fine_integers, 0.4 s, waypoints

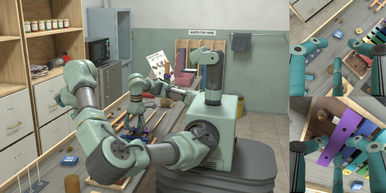R 395 -139 87, 0 0 -100, 0 100 0, 33, tips 0 -27 147, 20 12 146, -20 12 145. L 492 250 326, 53 -53 -67, -38 -85 37, 43, tips 0 30 147, 26 -15 146, -25 -15 147. Base. Camera -67 1060 665, 31 -90 -30, -94 -33 -1
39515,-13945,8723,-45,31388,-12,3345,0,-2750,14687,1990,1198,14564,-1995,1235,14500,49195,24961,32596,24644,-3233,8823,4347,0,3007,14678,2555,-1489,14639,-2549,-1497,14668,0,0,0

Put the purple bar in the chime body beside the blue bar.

39474,-14006,8425,-53,31431,-131,1844,0,-1936,14396,1871,680,14453,-1831,676,14326,49177,24957,32610,24642,-3235,8825,4378,0,3022,14679,2548,-1540,14682,-2574,-1524,14678,6,9,1
